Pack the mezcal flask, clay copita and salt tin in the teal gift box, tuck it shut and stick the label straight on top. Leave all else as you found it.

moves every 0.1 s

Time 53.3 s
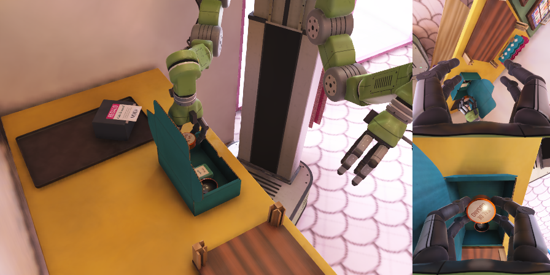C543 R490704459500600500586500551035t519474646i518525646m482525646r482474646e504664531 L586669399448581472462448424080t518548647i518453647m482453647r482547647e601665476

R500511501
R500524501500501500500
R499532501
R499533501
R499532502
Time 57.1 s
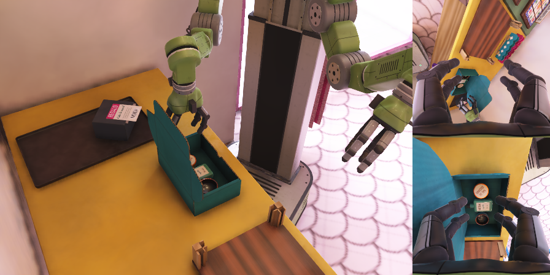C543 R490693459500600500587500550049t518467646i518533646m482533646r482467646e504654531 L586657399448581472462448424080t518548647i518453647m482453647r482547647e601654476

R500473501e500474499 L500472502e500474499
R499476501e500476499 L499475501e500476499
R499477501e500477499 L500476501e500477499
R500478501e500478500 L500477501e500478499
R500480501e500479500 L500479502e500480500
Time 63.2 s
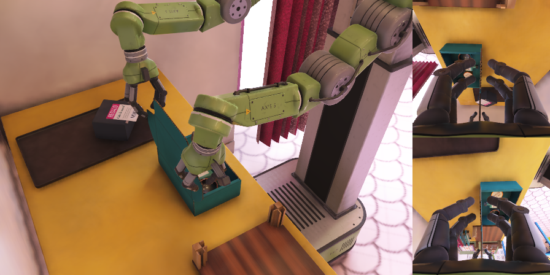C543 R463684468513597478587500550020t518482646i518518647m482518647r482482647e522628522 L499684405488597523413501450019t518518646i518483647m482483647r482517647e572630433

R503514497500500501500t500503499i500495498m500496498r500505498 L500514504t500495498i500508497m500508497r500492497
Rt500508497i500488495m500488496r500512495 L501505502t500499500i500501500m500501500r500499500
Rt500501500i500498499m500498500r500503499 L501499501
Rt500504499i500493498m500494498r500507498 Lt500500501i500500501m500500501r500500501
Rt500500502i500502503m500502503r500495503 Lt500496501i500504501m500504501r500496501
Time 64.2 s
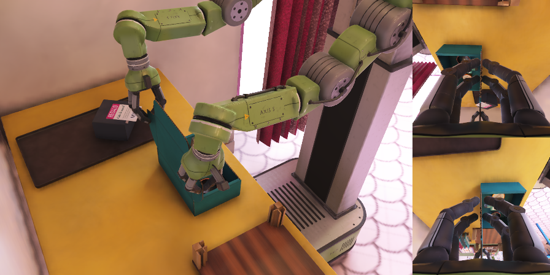C543 R464687467513597478587500550005t518491647i518513646m482508647r482486646e522629521 L499687405487597522413500450000t518508647i518492648m482492648r482508648e572631434

Rt500506497i500491497m500490495r500509497 Lt500490494i500516491m500517491r500484491
Rt500515492i500476489m500476486r500523489 Lt500480488i500530481m500530481r500471481
Rt500523485i500465479m500465475r500534479 Lt500474483i500537473m500537473r500463473
Rt500524484i500467478m500465474r500532479 Lt500475484i500536475m500535475r500464474
Ri500468479r500531481 Li500535475
Rr500530481
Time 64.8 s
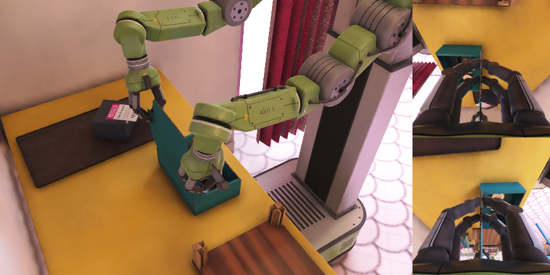C543 R464688467513597478587500550000t518495645i518507645m482505646r482492644e522629521 L499688405487597522413500450000t518506645i518494646m482494646r482506646e572631434

Rt500523485 Lt500476485
hold
R501499501
hold
R502499501500503500500 L502499501500497501500
R504499502500508500500 L503499502500492501500
R506499503500513500500 L505499504500488500500
R507498503500516500500 L506498504500484500500
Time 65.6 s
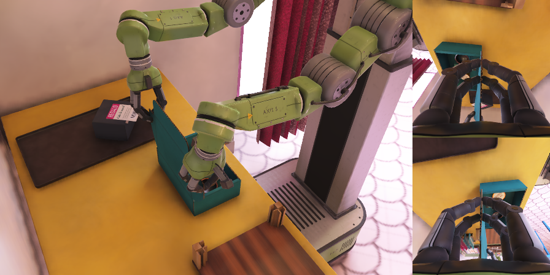C543 R465688468510597477591500541000t518495645i518507645m482505646r482492644e525631523 L500688406485597521419500442000t518506645i518494646m482494646r482506646e574633435

R507498503500518500500 L507498505500482500500
R507499502499519500500 L506499505500481500500
R507500502499519500500 L505500506500481500500
R507499502500519500500 L505499506500481500500
R507499501500519500500 L505499506500481500500
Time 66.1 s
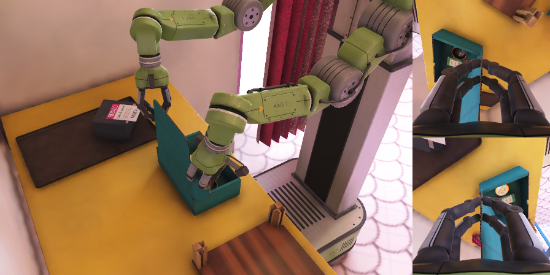C543 R468688468502597474600500509000t518495645i518507645m482505646r482493644e532636526 L502688408479597514442500418000t518506645i518494646m482494646r482506646e580637440

R507499501500520500500 L504499506500481500500
R507499501500520500500 L504499506500481500500
R507499500500519500500 L504499507500481500500
R507500500499519500500 L504500507500481500500
R508500500499519500500 L503500507500481501500
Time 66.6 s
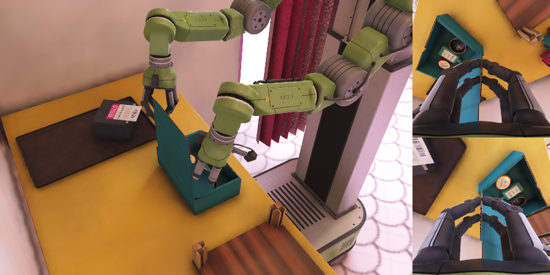C543 R471687468493597475597500474000t518495645i518507645m482505646r482493644e538640528 L503688411475597506473499404000t518506645i518494646m482493646r482506646e585640445

R508500499499519501500 L503500507500480501500
R508499499499519501500 L503499507500480502500
R508499499499519501500 L503499508499481502500
R508500499498519502500 L503500508499481503500m500536475r500466476
R509501499497519503500 L503501508499481503500
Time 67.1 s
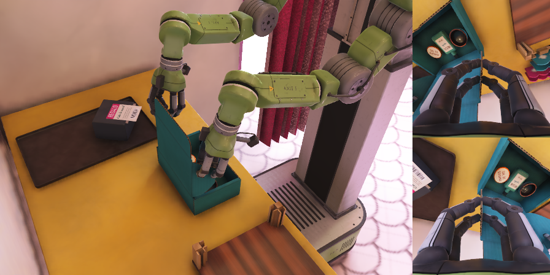C543 R475688467483596477583502444000t518495645i518507644m482505646r482493644e544643529 L504688415471596496508498400000t518506645i518494646m482493646r482505645e590643450

R509501498497519503500 L504501508499481504500
R509501499497519503500 L503501509499481504500
R509501499496519503500 L503501509499482505500
R510502499495519504500i500469479m500466476 L504502509499482506500
R511503500494517506500 L506504509498483508500
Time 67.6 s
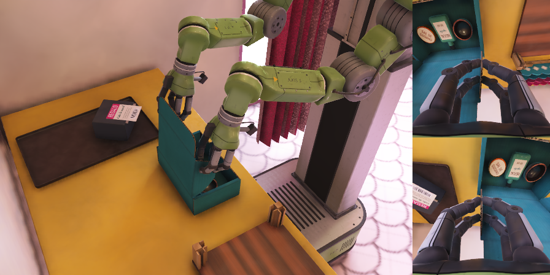C543 R479689466470593479559501419000t518495645i518507644m482505646r482493644e551646532 L505689419467593484540499408000t518506645i518494646m482493646r482505645e597645455

R512506502493514508500m500465475 L508506510497486511500
R514508505491510511500 L511508510495490513500
R515510507490506514500 L514510509493494515500
R515512509490503516500 L515512509491497517500
R514513509490501517500 L515514508490499517500
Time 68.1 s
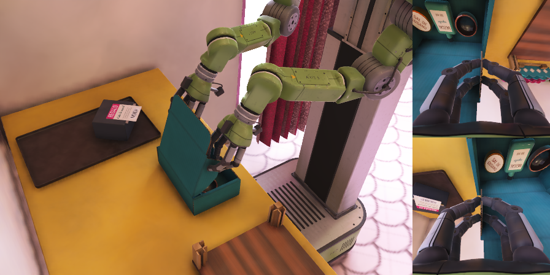C543 R485693468449581472546499411000t518495645i518507644m482505646r482493644e565651545 L510693423450581470554502416000t518506645i518494646m482493646r482505645e615650463

R513514509490501518500 L514515507490500517500
R512515508490501517500 L513516506490500517500
R511516507490500517500 L513518505490499518500
R510516506491500516500 L511517505491500516500
R508513505492500513500 L509514504493500513500
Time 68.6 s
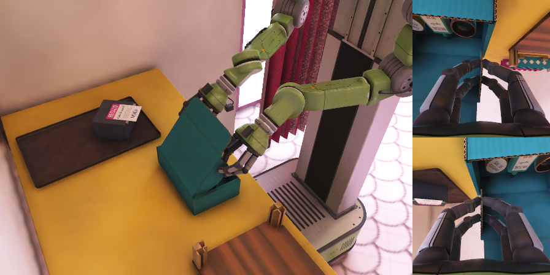C543 R490700471428557461546498411000t518495645i518507644m482506646r482493644e575652560 L515700426430557457553503416000t518506645i518494645m482493646r482505645e634651466

R506508504494499508500 L506509503496500508500
R503504502 L503505501498500504500
Li500534476m500537474
hold
hold
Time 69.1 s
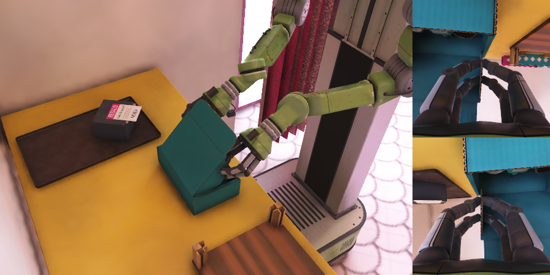C543 R491702472425550458547496412000t518495645i518507644m482506646r482493644e576652563 L516702427426550456553503415000t518506645i518494645m482493646r482505645e637651466

Rt500512494i500483491m500480489r500515492
Rt500501500i500499500m500499500r500501500
Rt500499500i500501500m500501500r500499500
Rt500499500i500501500m500501500r500499500
Rt500499499i500502499m500501499r500499499
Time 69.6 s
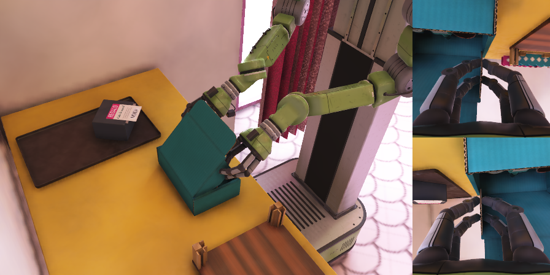C543 R491702472424550458547496412001t518491646i518509645m482508647r482491645e576652563 L516702427426550455553503415000t518506645i518494645m482493646r482505645e637651466

Rt500499499i500503500m500501499r500498500
Rt500493500i500507501m500509500r500491501
Rt500492500r500491502
Rt500492500i500505502
Rt500497500i500503501r500498501
